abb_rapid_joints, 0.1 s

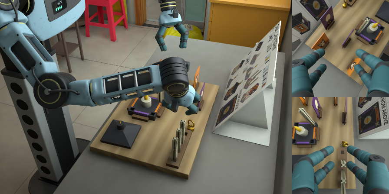R joints 44 19 -29 72 -116 93 -156, 558 -109 180, -1 52 -85, 100 1 -1, 25, tips 19 -20 131, 19 21 131, -19 21 131, -19 -21 131. L joints 8 59 -18 126 -112 73 -105, 430 202 198, 28 -41 -87, -82 -57 0, 60, tips 19 38 131, 19 -38 131, -19 -38 131, -19 38 131. Torso joints 758. Base. Camera 736 -826 798, -30 72 -62, 93 36 -3
T_ROB_R: MoveAbsJ [43.9,19.0,-28.7,72.0,-116.5,93.1,-155.5], vmax, fine, tool0;
T_ROB_R: g_MoveTo 24.9;
T_ROB_R: Set_thumb [18.6,-20.3,131.1];
T_ROB_R: Set_index [18.6,20.8,131.2];
T_ROB_R: Set_middle [-18.6,21.0,130.6];
T_ROB_R: Set_ring [-18.6,-20.7,131.0];
T_ROB_L: MoveAbsJ [8.3,58.7,-17.7,125.9,-112.1,73.0,-105.3], vmax, fine, tool0;
T_ROB_L: g_MoveTo 59.9;
T_ROB_L: Set_thumb [18.6,38.0,131.0];
T_ROB_L: Set_index [18.6,-38.1,131.3];
T_ROB_L: Set_middle [-18.6,-38.1,131.3];
T_ROB_L: Set_ring [-18.6,38.1,131.3];
Set_torso [757.8];
Set_base [0.0,0.0,0.0];

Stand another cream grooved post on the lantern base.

T_ROB_R: MoveAbsJ [44.8,19.0,-29.0,67.8,-116.8,91.5,-158.7], vmax, fine, tool0;
T_ROB_R: Set_thumb [18.6,-20.4,131.2];
T_ROB_R: Set_index [18.6,20.5,131.5];
T_ROB_R: Set_middle [-18.6,20.9,130.7];
T_ROB_R: Set_ring [-18.6,-20.6,131.1];
T_ROB_L: MoveAbsJ [8.2,58.7,-17.6,126.0,-112.1,72.9,-105.4], vmax, fine, tool0;
T_ROB_L: g_MoveTo 60.5;
T_ROB_L: Set_thumb [18.6,38.3,131.4];
T_ROB_L: Set_index [18.6,-38.9,131.4];
T_ROB_L: Set_middle [-18.6,-38.9,131.4];
T_ROB_L: Set_ring [-18.6,38.8,131.4];
Set_base [0.1,-0.1,0.0];
